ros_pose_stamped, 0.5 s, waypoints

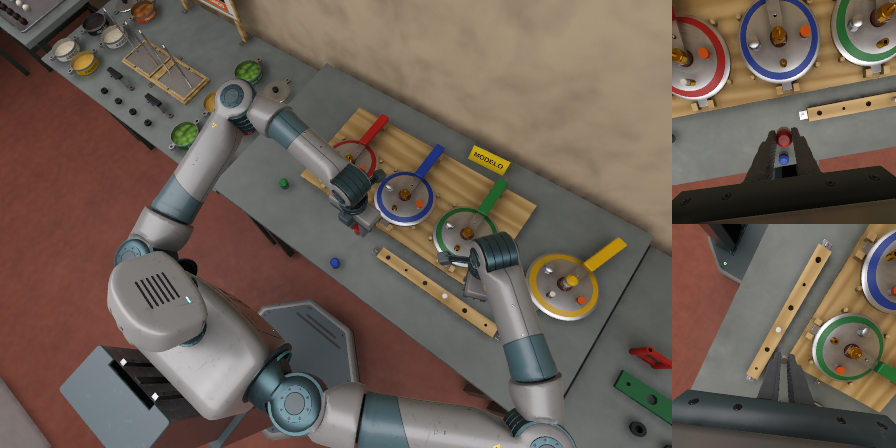R 519 -380 977, 0 -1 -100, 93 36 -1, 12. L 480 -62 971, 0 0 -100, -5 -100 0, 28. Base. Camera 216 -345 1961, 22 32 -92, 61 -78 -12
right_pose: {position: {x: 0.5188, y: -0.3796, z: 0.9773}, orientation: {x: 0.564, y: 0.826, z: -0.004, w: 0.001}}
right_gripper: {position: 0.0120}
left_pose: {position: {x: 0.4804, y: -0.0624, z: 0.9710}, orientation: {x: 1.000, y: -0.023, z: 0.001, w: 0.001}}
left_gripper: {position: 0.0276}
base: {forward: 0.0000, left: 0.0000, turn_left: 0.000}

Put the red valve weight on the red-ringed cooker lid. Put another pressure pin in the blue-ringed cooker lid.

right_pose: {position: {x: 0.5849, y: -0.1833, z: 0.9775}, orientation: {x: 0.543, y: 0.840, z: 0.001, w: -0.001}}
right_gripper: {position: 0.0000}
left_pose: {position: {x: 0.6350, y: 0.0894, z: 0.9714}, orientation: {x: 1.000, y: -0.023, z: 0.004, w: 0.005}}
left_gripper: {position: 0.0177}
